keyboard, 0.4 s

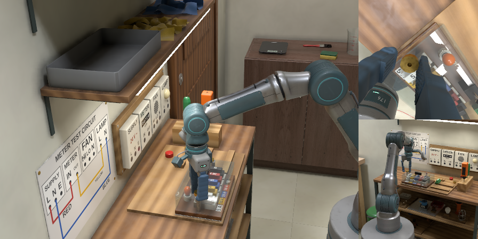R 24 883 1241, -1 100 0, -31 0 95, 34. Base. Camera 984, -2 45 89, 100 4 0

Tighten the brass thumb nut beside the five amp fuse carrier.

> a7 r1 s2 q27
